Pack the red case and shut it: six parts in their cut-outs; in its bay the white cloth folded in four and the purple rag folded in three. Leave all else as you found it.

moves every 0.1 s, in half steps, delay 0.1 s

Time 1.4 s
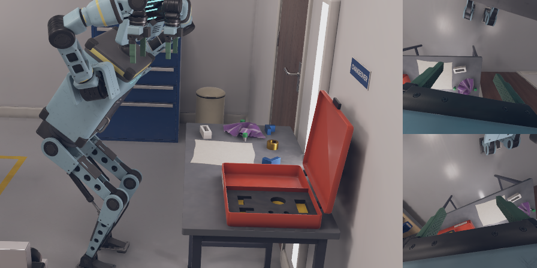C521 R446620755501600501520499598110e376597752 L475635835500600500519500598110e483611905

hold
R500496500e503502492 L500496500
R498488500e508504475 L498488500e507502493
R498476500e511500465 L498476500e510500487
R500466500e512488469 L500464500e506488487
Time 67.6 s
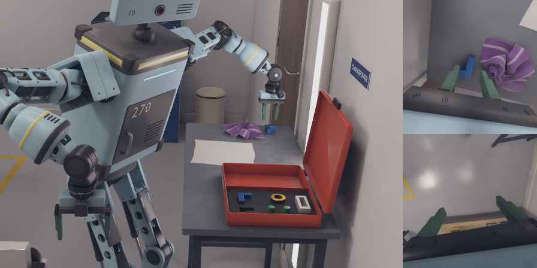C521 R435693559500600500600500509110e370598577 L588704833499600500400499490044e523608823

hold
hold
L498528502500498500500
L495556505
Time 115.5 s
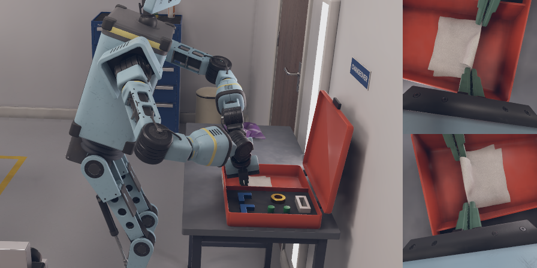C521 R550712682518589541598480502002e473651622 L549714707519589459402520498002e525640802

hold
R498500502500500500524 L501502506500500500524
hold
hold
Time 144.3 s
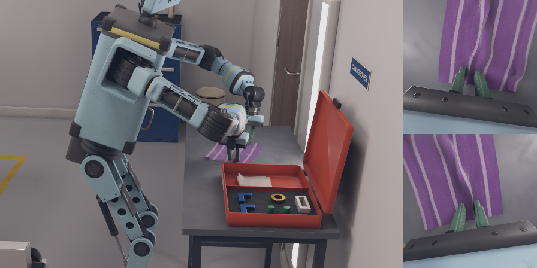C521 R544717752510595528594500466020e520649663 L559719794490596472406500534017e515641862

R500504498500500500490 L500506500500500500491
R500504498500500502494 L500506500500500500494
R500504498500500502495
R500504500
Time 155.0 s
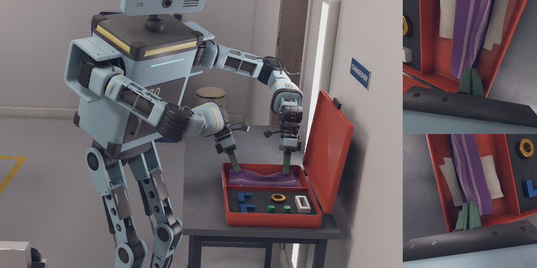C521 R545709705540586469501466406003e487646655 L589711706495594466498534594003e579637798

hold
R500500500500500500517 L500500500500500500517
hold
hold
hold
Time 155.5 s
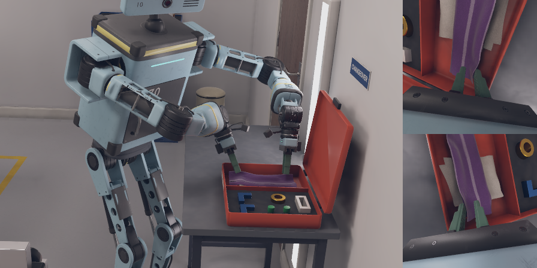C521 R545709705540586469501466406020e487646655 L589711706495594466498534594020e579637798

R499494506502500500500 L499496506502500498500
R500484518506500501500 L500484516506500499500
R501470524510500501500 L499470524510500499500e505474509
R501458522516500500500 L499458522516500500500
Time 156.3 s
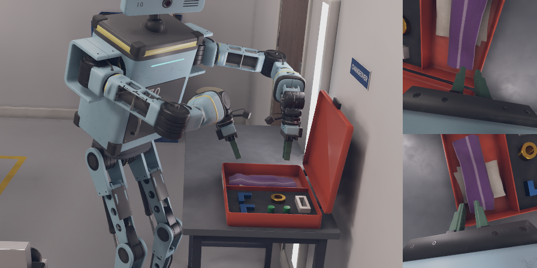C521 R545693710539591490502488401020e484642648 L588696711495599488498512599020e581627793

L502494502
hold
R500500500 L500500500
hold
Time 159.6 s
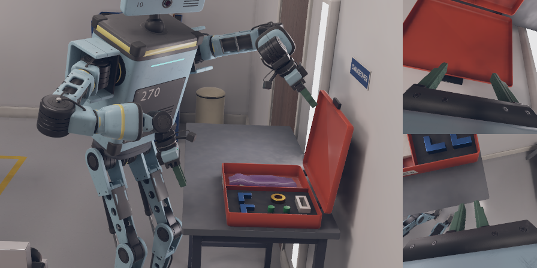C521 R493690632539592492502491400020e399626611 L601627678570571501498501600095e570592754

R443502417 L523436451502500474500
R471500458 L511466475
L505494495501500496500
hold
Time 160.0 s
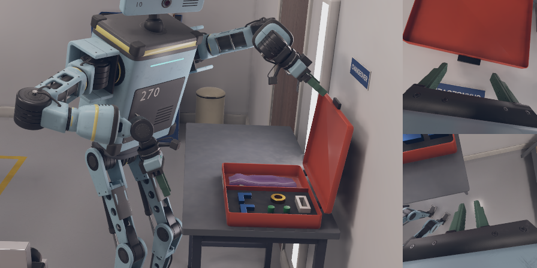C521 R486690621539592492502491400020e389624614 L604619671578562502498500600095e565589747

hold
L498500500
hold
L500500502
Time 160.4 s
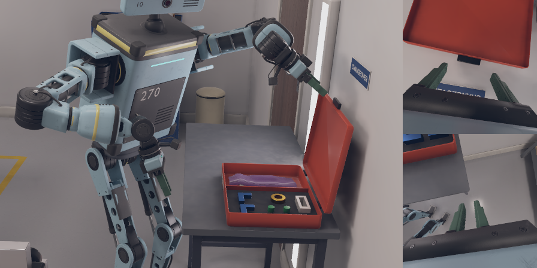C521 R486690621539592492502491400020e389624614 L604619671578562502498500600095e565589748

R502500502
hold
hold
hold
L526520500
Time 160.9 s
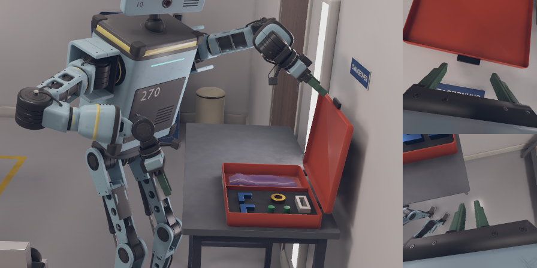C521 R486690621539592492502490400020e389624614 L604619671578562502498500600095e565589748

L553540499
L559548500
L551538499
L538532499
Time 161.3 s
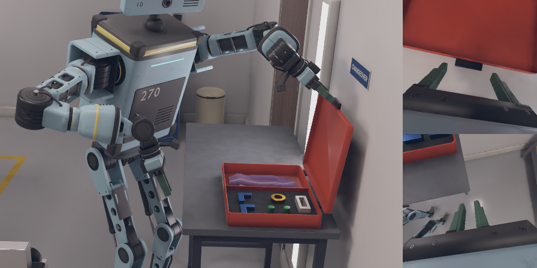C521 R486690621539592492502491400020e389624614 L614627671578562502498500600095e567594748

L530524500
L518514500
hold
hold
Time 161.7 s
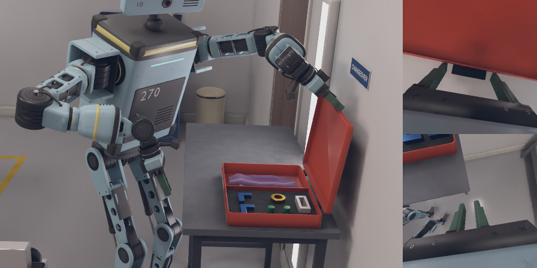C521 R486690621539592492502490400020e389624614 L619630671579562502498500600095e567596747

hold
L500502500500500500494
R500500500
L500502500502500502494
hold
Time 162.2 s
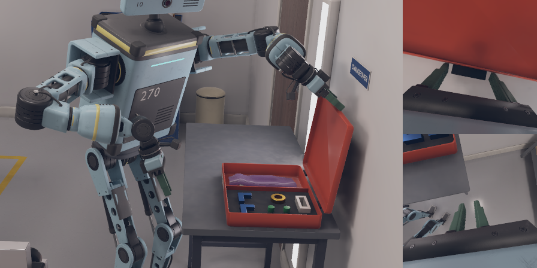C521 R486690621539592492502491400020e389624614 L619630671579562501498500600083e567596747

L498502500500500500494
hold
L500502500500500500494
hold
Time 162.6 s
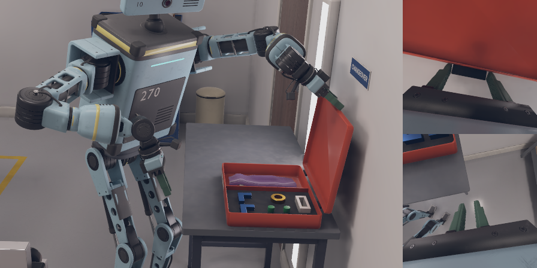C521 R486690621539592492502491400020e389624614 L619630671579562501498500600072e567596747

L500502502502500502494
hold
hold
hold
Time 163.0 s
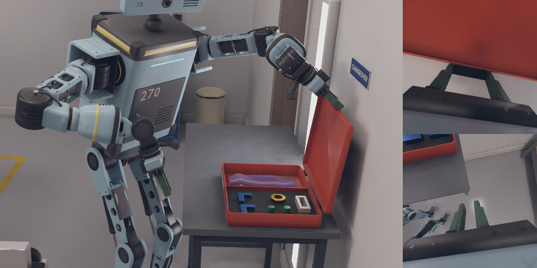C521 R486690621539592492502491400020e389624614 L619630671578562501498500600070e567596747

L473502502501500504494
L427500502501500510500
L393502501502500516500
L383510500501500520500
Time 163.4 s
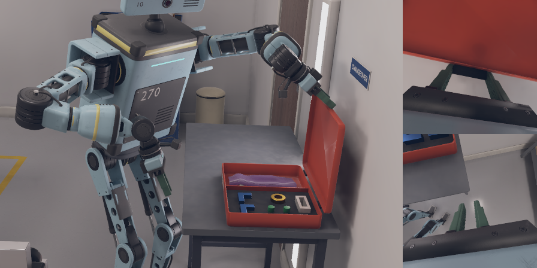C521 R486690621539592492502491400020e389624614 L606630671576565501498500600070e567594748

L383518500501500522500
L387526501501500520500
L389534501502500518500e486490484
L389542501502500518500e478476481
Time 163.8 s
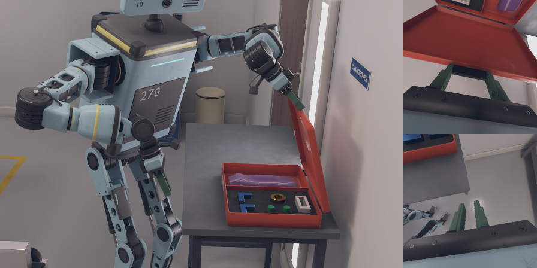C521 R486690621539592492502491400020e389624614 L582634670567575501498501600070e565593745

L393550501502500518500e479482479
L397558500502500518500e485508476
L403564501502500518500e489524474
L409570500502500518500
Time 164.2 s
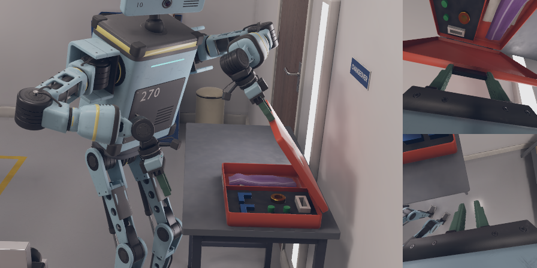C521 R486690621539592492502491400020e389624614 L560646670557582501498500600070e561593740

L415576500502500518500
L419584501502500518500
L425588500502500518500
L434594499502500518500
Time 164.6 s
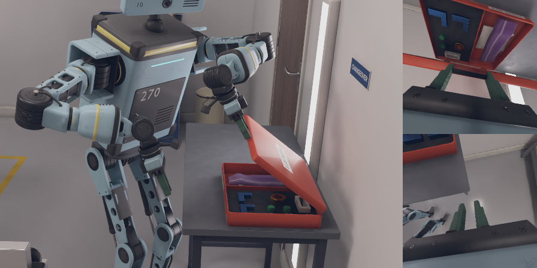C521 R486690621539592492502490400020e389624614 L542664670547589500498501600070e559603733

L441598500502500518500
L450604499502500518500
L460608500502500518500
L468608500502500518500
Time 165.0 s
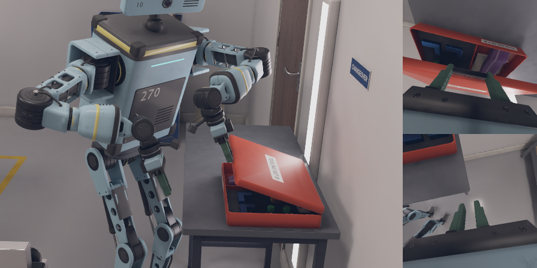C521 R486690621539592492502490400020e389624614 L531686670535594500498501600070e557617730

L476596501502500516500
L486572500502500512500
L492554501501500508500
L494546501501500508500
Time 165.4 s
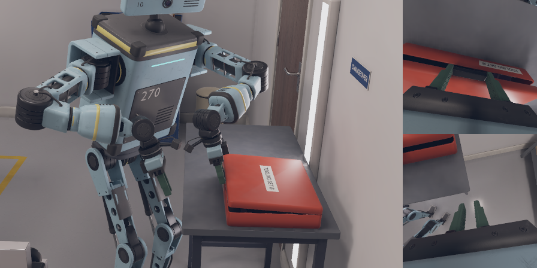C521 R486690621539592492502490400020e389624614 L528703669528596500498501600070e556627730

L494538499
L496518499
hold
hold
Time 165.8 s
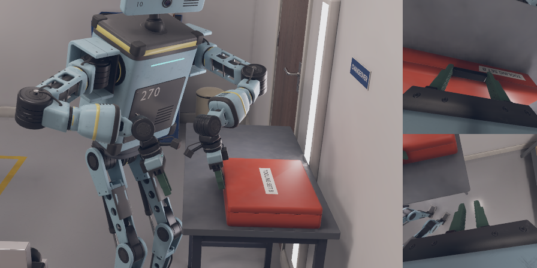C521 R486690622539592492502490400020e389624614 L527706670526596500498500600070e555629730

hold
L496518499501500504520
hold
hold
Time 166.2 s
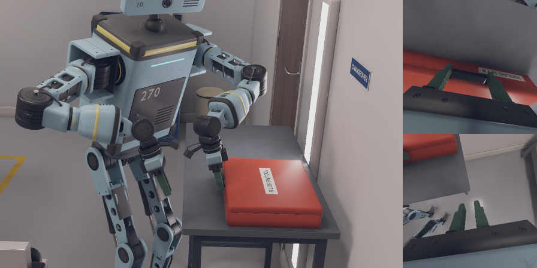C521 R486690621539592492502491400020e389624614 L527708670525597501498499600089e555631729

hold
L498480502
L492456503
L491430507499500504500
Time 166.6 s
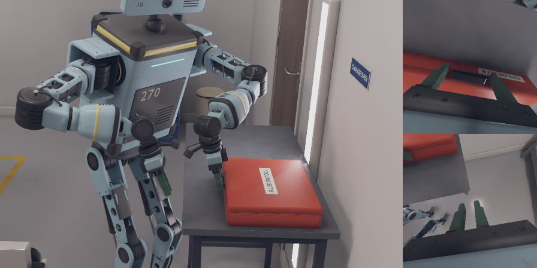C521 R486690621539592492502490400020e389624614 L526704670525597501498500600090e556628730

L493412519501500510500
L500400530500500516500
L503398537499500520500
L504420529500500518500
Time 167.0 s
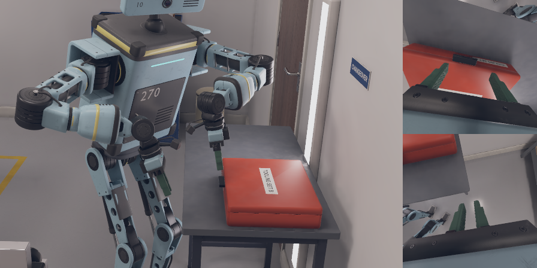C521 R486690621539592492502490400020e389624614 L525683675514599500498500600090e563618737

L502462514
hold
hold
L500500498
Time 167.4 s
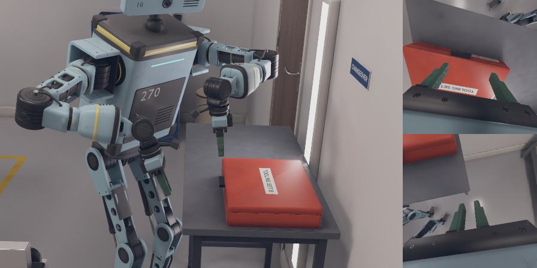C521 R486690621539592492502491400020e389624614 L526678677510599500498500600090e565616740

hold
hold
L502500500
hold
hold
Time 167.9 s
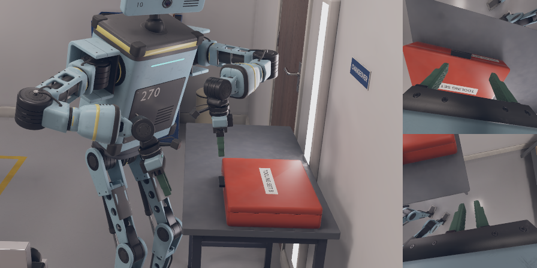C521 R486690621539592492502490400020e389624614 L526678677510599500498500600090e565616740

hold
hold
hold
hold
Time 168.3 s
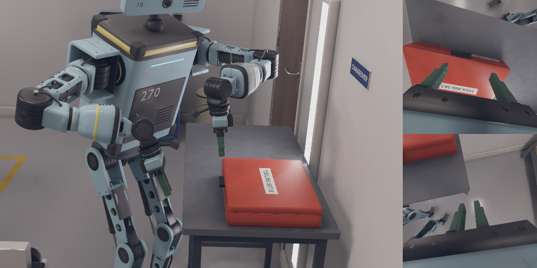C521 R486690621539592492502490400020e389624614 L526678677510599500498500600090e565616740

hold
hold
hold
hold
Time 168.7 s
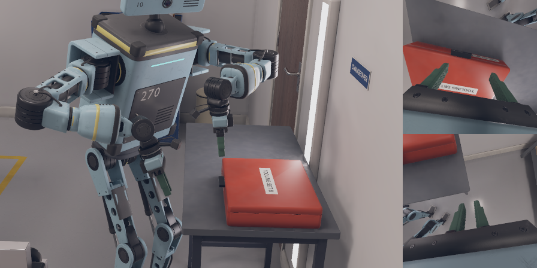C521 R486690621539592492502490400020e389624614 L526678677510599500498500600090e565616740

done
